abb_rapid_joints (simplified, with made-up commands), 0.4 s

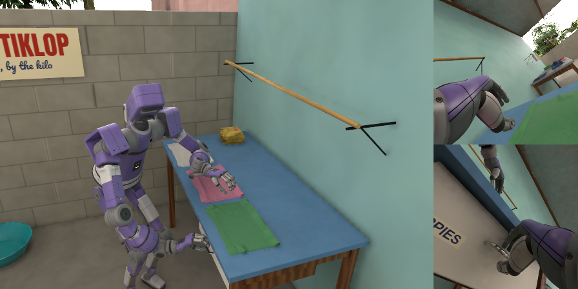R joints 65 24 -102 59 -102 -68 162, 525 -24 703, 78 50 -37, 31 21 93, 30, tips 15 24 124, 21 70 126, 4 69 125, -13 70 122. L joints 42 47 -40 133 -28 -58 69, 526 150 932, 73 -4 -68, -68 4 -73, 35, tips 15 -22 124, 21 -72 125, 4 -72 125, -13 -73 122. Torso joints 392. Base. Camera 1254 -1008 1804, -52 75 -42, 82 58 3
T_ROB_R: MoveAbsJ [64.9,24.2,-101.6,59.3,-101.9,-68.4,161.6], v10, fine, tool0;
T_ROB_R: g_MoveTo 30.1;
T_ROB_R: Set_thumb [15.2,24.3,124.3];
T_ROB_R: Set_index [21.0,69.6,125.6];
T_ROB_R: Set_middle [4.1,69.2,125.3];
T_ROB_R: Set_ring [-12.8,70.0,121.7];
T_ROB_L: MoveAbsJ [42.3,47.1,-40.3,133.3,-27.9,-57.9,69.2], v10, fine, tool0;
T_ROB_L: g_MoveTo 35.5;
T_ROB_L: Set_thumb [14.5,-21.8,124.0];
T_ROB_L: Set_index [21.0,-72.2,125.0];
T_ROB_L: Set_middle [3.8,-72.4,124.9];
T_ROB_L: Set_ring [-12.6,-73.3,121.7];
Set_torso [392.0];
Set_base [0.0,0.0,0.0];

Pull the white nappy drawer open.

T_ROB_R: MoveAbsJ [65.0,23.0,-101.6,57.5,-101.9,-68.3,162.4], v20, fine, tool0;
T_ROB_R: g_MoveTo 30.6;
T_ROB_R: Set_thumb [15.1,24.0,124.4];
T_ROB_R: Set_index [21.0,69.8,125.7];
T_ROB_R: Set_middle [4.1,69.8,125.3];
T_ROB_R: Set_ring [-12.8,69.9,121.7];
T_ROB_L: g_MoveTo 35.3;
T_ROB_L: Set_thumb [14.7,-22.0,124.1];
T_ROB_L: Set_middle [3.8,-71.6,124.9];
T_ROB_L: Set_ring [-12.5,-73.6,121.6];
Set_base [0.0,0.1,0.0];
